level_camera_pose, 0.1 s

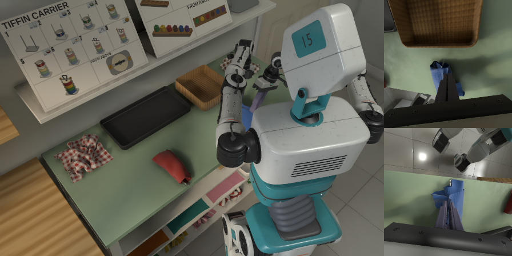R 293 1095 1119, -30 94 -19, -73 -35 -58, 8. L 230 1096 1178, -4 94 -34, 67 27 69, 2. Base. Camera 1942, 0 74 67, 100 0 0
R573774530470594481427465442008 L558774545496594466567527569002 B500500500

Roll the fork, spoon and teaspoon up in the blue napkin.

R574774530471594481426466442005 L557774545496594467567527569000
